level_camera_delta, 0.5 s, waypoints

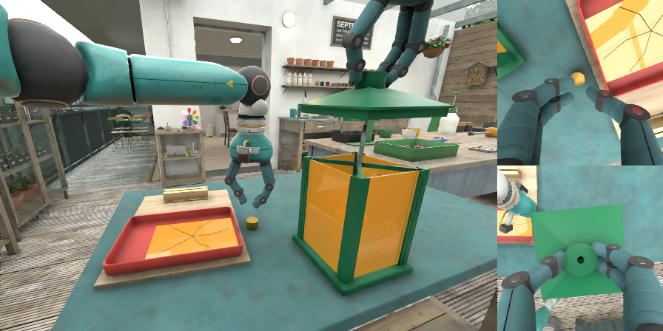R 187 -44 350, -7 94 34, 96 -3 28, 31, tips 0 -26 145, 12 21 147, -12 24 147. L 4 201 433, -1 100 1, -97 -1 23, 15, tips 0 17 145, 12 -15 147, -12 -15 147. Base. Head 29 16. Camera 278, 0 28 96, 100 0 0

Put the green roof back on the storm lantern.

R498536492497499499485t500526490i500480493m500477492 L503536504500500500524t500512500i500488500m500488500 B500500500
